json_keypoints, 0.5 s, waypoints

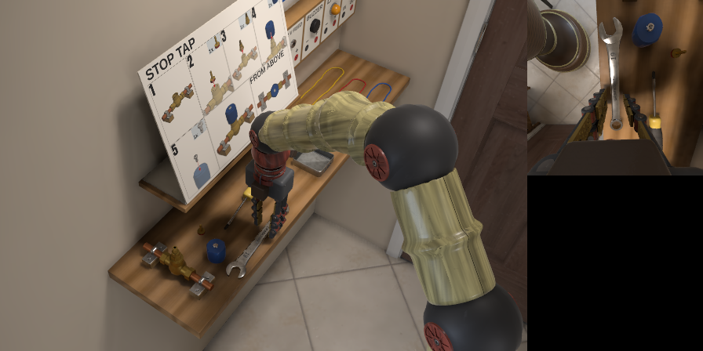R 462 -359 36, 0 0 -100, 98 -18 0, 34. Camera 206 371 1040, 23 -63 -74, -93 -37 3
{"arm": {"points": [462.4, -358.7, 155.8, 436.0, -353.9, 35.8, 488.8, -363.5, 35.8]}}

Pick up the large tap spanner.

{"arm": {"points": [462.1, -359.0, 140.1, 435.9, -354.3, 20.0, 488.7, -364.0, 20.2]}}
